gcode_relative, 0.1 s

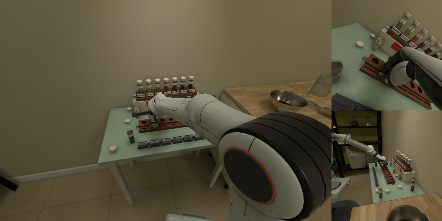R 590 316 53, 7 3 -100, 95 31 7, 6, tips 21 53 177, 33 80 177, 8 80 178, -14 60 80, -31 60 72. Base. Head 7 38. Camera 26 169 614, 78 10 -62, 13 -99 0

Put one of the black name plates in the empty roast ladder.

G91 G1 X0.0 Y0.0 Z0.0 A0.0 B0.0 C0.0 S18.5
M100 (index) -0.1 1.2 0.0
M100 (ring) 0.0 -0.3 2.6
M100 (little) 0.1 -0.8 2.0
